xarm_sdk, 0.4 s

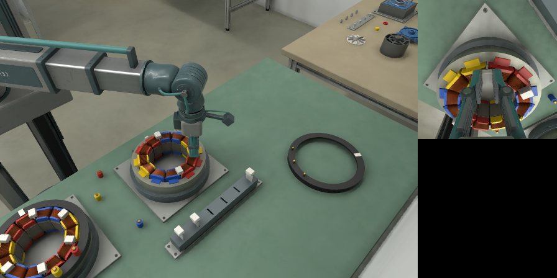R 604 354 103, 0 0 -100, 71 -71 0, 15. Base. Camera 1066 -15 767, -51 47 -73, 69 73 -1
arm.set_servo_cartesian([603.9, 354.4, 102.9, 180.0, 0.2, 45.0])
arm.set_gripper_position(131)
base.move(0.0, 0.0, 0.0)

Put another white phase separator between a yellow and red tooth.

arm.set_servo_cartesian([603.9, 354.6, 100.3, 180.1, 0.2, 45.0])
arm.set_gripper_position(256)
base.move(0.0, 0.2, 0.0)
